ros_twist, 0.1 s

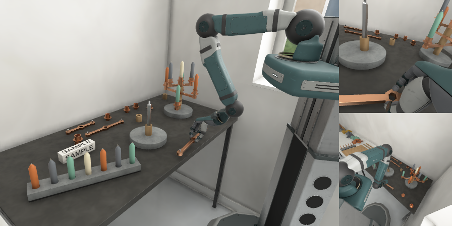R 372 -106 802, 37 26 -89, 57 -82 0, 12, tips 14 29 124, 15 68 125, 7 43 65. Base. Camera 444 862 1342, 5 -91 -40, -99 -8 7

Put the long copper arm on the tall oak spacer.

twist: {linear: {x: 0.068, y: 0.222, z: 0.080}, angular: {x: -0.01, y: 0.01, z: 0.72}}
gripper: {position: 0.000}
thumb: {thumb_x: 0.000, thumb_y: 0.000, thumb_z: 0.000}
index: {index_x: 0.000, index_y: 0.000, index_z: 0.000}
middle: {middle_x: 0.000, middle_y: 0.000, middle_z: 0.000}
cmd_vel: {linear: {x: 0.000, y: 0.000}, angular: {z: 0.00}}
